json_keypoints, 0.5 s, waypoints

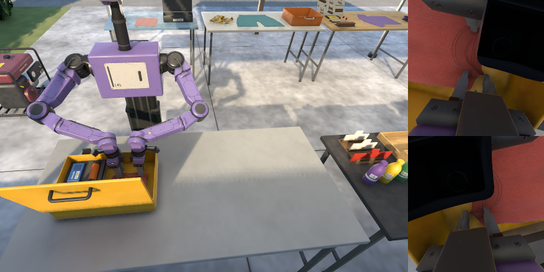R 449 -78 25, 14 8 -99, 99 -1 14, 35. L 453 29 27, 14 -8 -99, -99 2 -14, 35. Base. Camera 1203 246 999, -71 11 -70, 12 99 3
{"right": {"points": [432.1, -87.4, 143.3, 421.9, -77.8, 21.1, 476.1, -78.6, 28.7]}, "left": {"points": [436.5, 38.5, 145.1, 425.7, 29.7, 22.8, 480.3, 28.9, 30.5]}, "base": [0.0, 0.0, 0.000]}

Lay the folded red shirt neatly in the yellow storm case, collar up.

{"right": {"points": [436.5, -87.6, 141.4, 433.6, -78.1, 20.2, 473.4, -78.7, 25.8]}, "left": {"points": [441.1, 38.1, 143.8, 438.2, 29.2, 22.6, 476.7, 28.6, 28.0]}}
